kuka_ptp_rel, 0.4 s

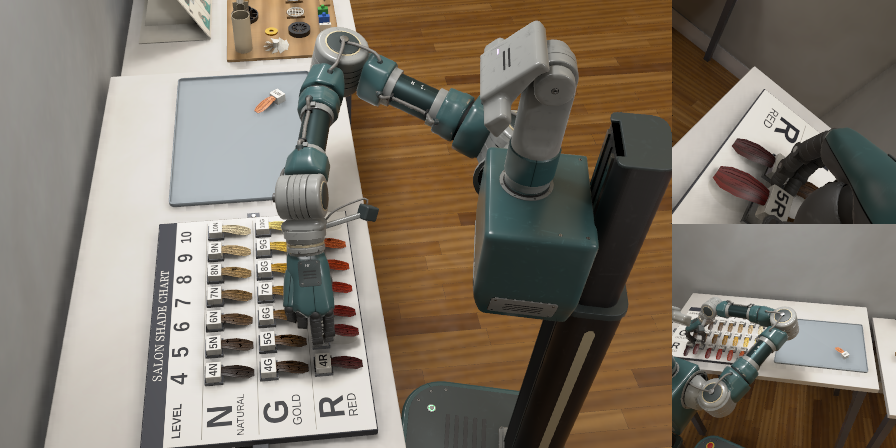R joints 104 20 -96 113 112 -48 -17, 348 156 59, 0 0 -100, -26 97 0, 23, tips 15 29 124, 24 67 125, 6 67 125, -10 42 56, -22 42 51. Torso joints 556. Base. Camera 210 867 1070, 11 -68 -73, -99 -15 0

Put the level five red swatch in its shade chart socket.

PTP_REL {A1 -1.23, A2 0.08, A3 -0.63, A4 0.12, A5 -0.88, A6 0.49, A7 -0.87}
GRIP(8.5)
